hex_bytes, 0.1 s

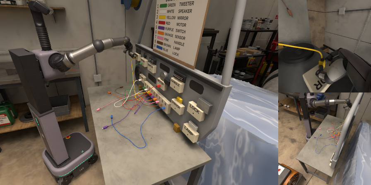R -24 364 1363, 73 68 0, -39 42 82, 4, tips 19 27 91, 15 49 92, 6 38 52, -8 36 46. Base. Camera 673, 1 48 88, 100 -3 0

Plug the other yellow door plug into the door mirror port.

80B7F4761800800800E648017F08017FF80D804800800800800800800800800800
